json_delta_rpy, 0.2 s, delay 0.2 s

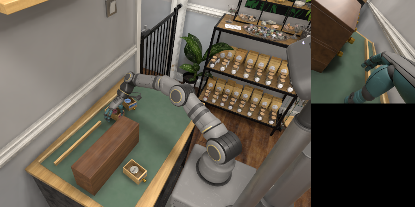R 602 -67 80, -2 14 -99, 40 91 12, 70, tips 13 -2 105, 18 80 106, 4 80 105. Base. Camera 98 595 939, 29 -68 -68, -89 -45 7

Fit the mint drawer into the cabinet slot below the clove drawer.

{"arm": {"position": {"x": 0.0, "y": -1.5, "z": -0.1}}, "base": {"forward": 0.0, "left": -43.6, "turn_left": 0.0}}
